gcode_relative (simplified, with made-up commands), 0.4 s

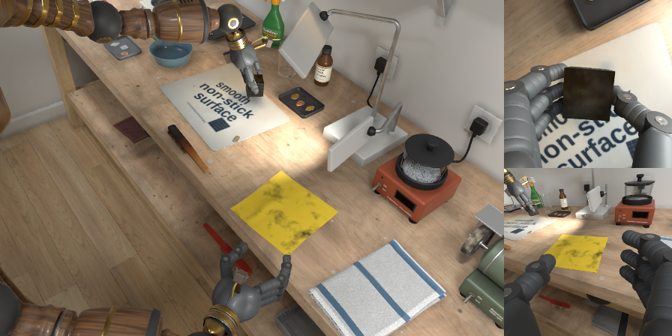R 663 35 1016, 34 94 -8, 94 -34 0, 75, tips 0 -47 145, 23 46 147, 0 46 147, -23 46 147. L 556 712 950, 33 9 -94, 25 -97 0, 43, tips 0 30 144, 23 -30 146, 0 -30 146, -23 -30 146. Camera 682 -499 1820, -7 70 -72, 99 14 4

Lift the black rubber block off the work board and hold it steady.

T1 G91 G1 X1.7 Y4.8 Z1.8 A0.0 B0.0 C0.0 S76.0
T2 G91 G1 X1.1 Y-8.1 Z-0.2 A0.0 B0.1 C-0.7 S28.6
T2 M100 (thumb) 0.0 2.0 1.2
T2 M100 (index) 0.0 -1.3 0.5
T2 M100 (middle) 0.0 -1.3 0.5
T2 M100 (ring) 0.0 -1.3 0.5
